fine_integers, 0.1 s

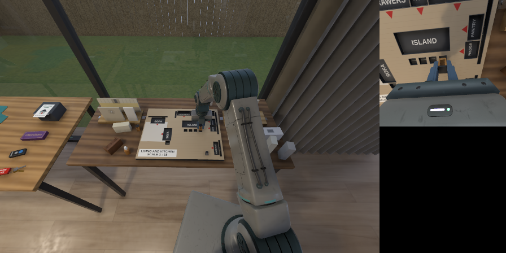R 565 282 63, 0 0 -100, 28 -96 0, 19. Base. Camera -4 173 777, 60 19 -78, 30 -95 0
56526,28152,6304,31085,4478,66,1926,0,0,0

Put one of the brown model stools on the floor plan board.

56548,28131,6063,31084,4464,3,1129,-1,0,-1
